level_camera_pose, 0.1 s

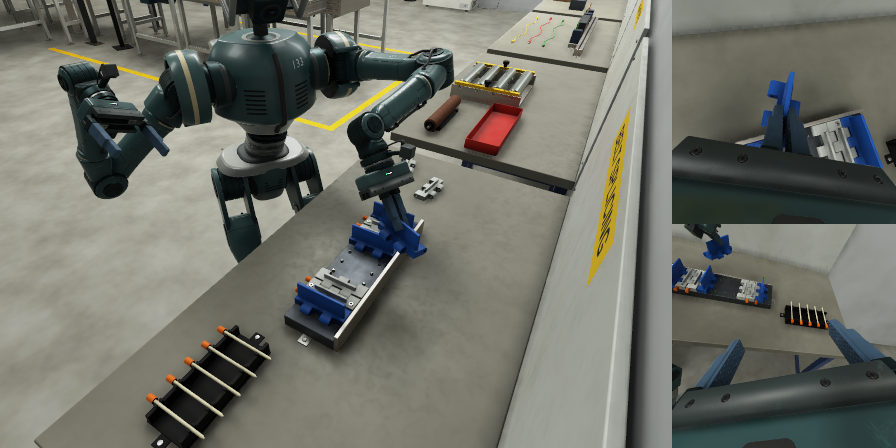R -388 400 734, 68 47 -56, -38 -42 -82, 110. L 142 532 668, 36 75 -55, -84 0 -55, 6. Base. Camera 707, 1 62 78, 100 -1 0
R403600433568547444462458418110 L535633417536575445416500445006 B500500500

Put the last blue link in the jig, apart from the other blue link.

L526633415544575451426500432000
